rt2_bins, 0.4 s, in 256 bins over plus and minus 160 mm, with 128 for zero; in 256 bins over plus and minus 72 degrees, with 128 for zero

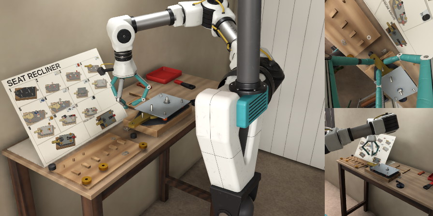R 504 -138 90, -2 -5 -100, 39 -92 4, 28, tips 0 -20 167, 18 11 167, -18 10 168. Base. Camera -307 791 708, 52 -73 -44, -81 -58 1

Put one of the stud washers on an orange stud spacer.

0 131 165 122 131 126 114 226 128 128 128 127 128 129 129 127 129 128 128 128
